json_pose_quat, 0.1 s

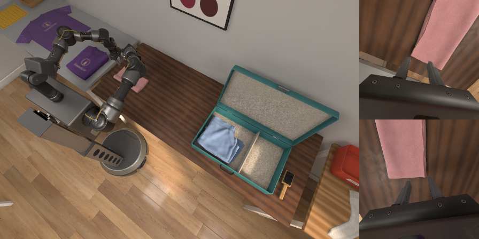R 610 -46 130, 4 6 -100, 99 13 5, 42. L 626 196 131, 4 -6 -100, -99 -14 -3, 43. Base. Camera 6 -833 1261, 33 23 -92, 51 -86 -3
{"right": {"position": [0.610, -0.046, 0.130], "rotation": [0.003, -0.657, -0.753, -0.037], "gripper": 0.042}, "left": {"position": [0.626, 0.196, 0.131], "rotation": [0.012, 0.754, -0.655, 0.034], "gripper": 0.043}, "base": [0.000, 0.000, 0.000]}

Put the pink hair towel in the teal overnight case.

{"right": {"position": [0.603, -0.047, 0.127], "rotation": [0.002, -0.590, -0.807, -0.035], "gripper": 0.045}, "left": {"position": [0.619, 0.197, 0.127], "rotation": [0.012, 0.807, -0.591, 0.024]}}
